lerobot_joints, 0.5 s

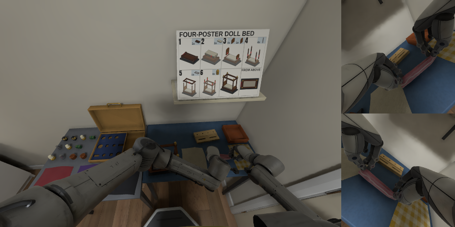R joints -21 46 -13 117 23 -37 23, 432 -425 65, 13 6 -99, 98 12 14, 0, tips 18 47 133, 26 59 135, 6 57 134, -11 46 61. L joints 57 -12 -105 75 10 -79 113, 437 -290 64, 12 -7 -99, -97 20 -13, 0, tips 19 -50 132, 27 -62 136, 6 -51 131, -11 -47 60. Torso joints 864. Base. Head -4 45. Camera 135 -10 785, 70 -5 -71, -7 -100 0
{"right_j1.pos": -21.4, "right_j2.pos": 46.1, "right_j3.pos": -12.9, "right_j4.pos": 116.7, "right_j5.pos": 23.4, "right_j6.pos": -37.5, "right_j7.pos": 22.7, "right_grip.pos": 0, "right_thumb_x.pos": 18.0, "right_thumb_y.pos": 46.7, "right_thumb_z.pos": 132.7, "right_index_x.pos": 25.7, "right_index_y.pos": 59.0, "right_index_z.pos": 134.8, "right_middle_x.pos": 6.2, "right_middle_y.pos": 57.1, "right_middle_z.pos": 133.8, "right_ring_x.pos": -10.9, "right_ring_y.pos": 46.1, "right_ring_z.pos": 60.6, "left_j1.pos": 56.9, "left_j2.pos": -11.7, "left_j3.pos": -105.1, "left_j4.pos": 75.1, "left_j5.pos": 10.1, "left_j6.pos": -78.9, "left_j7.pos": 113.2, "left_grip.pos": 0, "left_thumb_x.pos": 18.7, "left_thumb_y.pos": -50.2, "left_thumb_z.pos": 131.9, "left_index_x.pos": 26.5, "left_index_y.pos": -61.6, "left_index_z.pos": 136.3, "left_middle_x.pos": 5.7, "left_middle_y.pos": -50.9, "left_middle_z.pos": 130.9, "left_ring_x.pos": -10.6, "left_ring_y.pos": -46.7, "left_ring_z.pos": 60.4, "t1.pos": 864.0, "forward.pos": 0.0, "left.pos": 0.0, "turn_left.pos": 0.0, "pan.pos": -3.9, "tilt.pos": 45.0}

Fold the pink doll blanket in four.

{"right_j1.pos": -22.1, "right_j2.pos": 45.7, "right_j3.pos": -12.8, "right_j4.pos": 116.6, "right_j5.pos": 22.9, "right_j6.pos": -36.7, "right_j7.pos": 22.4, "right_grip.pos": 0, "right_thumb_x.pos": 20.0, "right_thumb_y.pos": 64.6, "right_thumb_z.pos": 124.7, "right_index_x.pos": 23.5, "right_index_y.pos": 49.4, "right_index_z.pos": 130.8, "right_middle_x.pos": 5.9, "right_middle_y.pos": 49.1, "right_middle_z.pos": 129.8, "right_ring_x.pos": -10.9, "right_ring_y.pos": 46.1, "right_ring_z.pos": 60.5, "left_j1.pos": 56.2, "left_j2.pos": -11.9, "left_j3.pos": -105.4, "left_j4.pos": 74.9, "left_j5.pos": 9.1, "left_j6.pos": -79.3, "left_j7.pos": 113.4, "left_grip.pos": 0, "left_thumb_x.pos": 19.6, "left_thumb_y.pos": -64.9, "left_thumb_z.pos": 125.0, "left_index_x.pos": 22.9, "left_index_y.pos": -47.4, "left_index_z.pos": 131.0, "left_middle_x.pos": 5.7, "left_middle_y.pos": -49.7, "left_middle_z.pos": 130.2, "left_ring_x.pos": -10.6, "left_ring_y.pos": -46.0, "left_ring_z.pos": 60.7, "t1.pos": 863.5, "forward.pos": -0.1, "left.pos": 0.0, "turn_left.pos": 0.0, "pan.pos": -3.9, "tilt.pos": 44.9}
